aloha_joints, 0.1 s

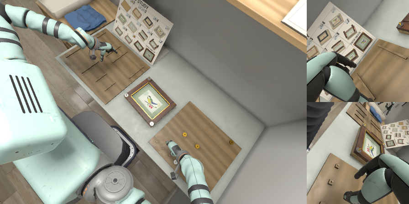R joints 69 108 -98 130 133 -29 -59, 314 -314 91, 1 0 -100, 36 93 1, 19, tips 12 17 105, 13 61 106, 6 36 62. L joints 80 94 -86 130 69 -54 76, 449 287 160, 0 0 -100, -98 18 0, 60, tips 13 10 103, 13 -89 104, 5 -36 62. Torso joints 250. Base. Camera 183 -228 871, 31 18 -93, 68 -73 8
[1.402, 1.642, -1.502, 2.267, 1.209, -0.936, 1.335, 0.75, 0.013, 0.010, 0.103, 0.013, -0.089, 0.104, 0.005, -0.036, 0.062, 1.205, 1.878, -1.703, 2.268, 2.313, -0.502, -1.032, 0.24, 0.012, 0.017, 0.105, 0.013, 0.061, 0.106, 0.006, 0.036, 0.062, 0.250, 0.000, 0.000, 0.000]

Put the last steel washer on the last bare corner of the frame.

[1.402, 1.641, -1.502, 2.266, 1.210, -0.938, 1.335, 0.75, 0.014, 0.010, 0.104, 0.013, -0.089, 0.103, 0.005, -0.036, 0.063, 1.150, 1.986, -1.727, 2.206, 2.543, -0.526, -1.261, 0.23, 0.012, 0.017, 0.105, 0.013, 0.061, 0.106, 0.006, 0.036, 0.062, 0.249, 0.000, 0.000, 0.000]
